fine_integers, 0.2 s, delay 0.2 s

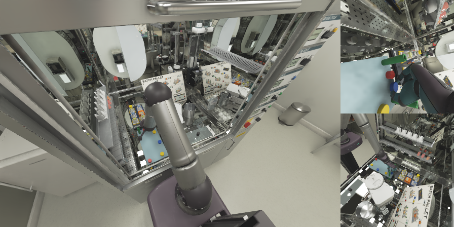R 610 44 27, 22 -38 -90, 86 50 0, 12, tips 15 26 124, 15 63 125, 7 44 71, -10 40 63, -21 40 57. Base. Camera 17 120 784, 63 -29 -72, -42 -91 0
60974,4383,2659,13611,23702,-3116,1191,1491,2646,12393,1521,6319,12500,665,4354,7122,-970,4007,6338,-2087,3951,5722,0,0,0

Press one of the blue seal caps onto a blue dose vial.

64790,4312,10430,13255,23864,-3044,0,1591,3546,12193,1621,5519,12300,671,4367,6628,-962,4012,5852,-2058,3949,5335,-13,-24,0
